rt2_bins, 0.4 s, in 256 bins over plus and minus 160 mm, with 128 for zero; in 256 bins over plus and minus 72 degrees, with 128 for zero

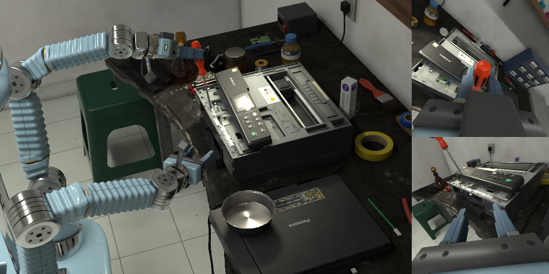R 511 4 164, 57 79 -24, 81 -59 0, 48. L 561 259 319, 93 3 -37, 23 -84 49, 27. Camera 339 -1365 1298, 11 78 -62, 98 -19 -7

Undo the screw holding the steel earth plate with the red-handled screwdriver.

0 128 128 128 128 128 128 124 139 104 124 162 132 114 254
